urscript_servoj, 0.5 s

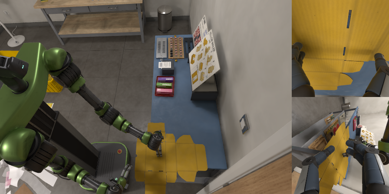R joints 25 -17 111 -152 96 86, 384 -163 875, 29 88 -37, 12 35 93, 28, tips 0 -23 145, 12 22 147, -12 22 147. L joints -28 26 61 -39 -101 -63, 586 35 817, 12 1 -99, 2 100 1, 126, tips 0 93 134, 12 -92 135, -12 -92 135. Torso joints 667. Base. Camera 620 -424 2155, -10 54 -83, 100 4 -9
servoj([0.4342, -0.2984, 1.9326, -2.6478, 1.6790, 1.5000]) # right
rq_move(199) # right
set_thumb([0.000, -0.023, 0.145]) # right
set_index([0.012, 0.022, 0.147]) # right
set_middle([-0.012, 0.022, 0.147]) # right
servoj([-0.4964, 0.4625, 1.0669, -0.6819, -1.7579, -1.1011]) # left
rq_move(0) # left
set_thumb([0.000, 0.093, 0.134]) # left
set_index([0.012, -0.092, 0.135]) # left
set_middle([-0.012, -0.092, 0.135]) # left
set_torso([0.667])
set_base([0.000, 0.000, 0.0000])

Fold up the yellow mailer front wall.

servoj([0.4297, -0.2970, 1.9317, -2.6537, 1.6785, 1.5043]) # right
set_index([0.012, 0.022, 0.146]) # right
set_middle([-0.012, 0.022, 0.146]) # right
servoj([-0.5018, 0.4731, 1.0589, -0.6936, -1.7688, -1.0967]) # left
set_thumb([0.000, 0.076, 0.145]) # left
set_index([0.012, -0.078, 0.145]) # left
set_middle([-0.012, -0.077, 0.145]) # left
set_base([0.000, 0.000, 0.0005])
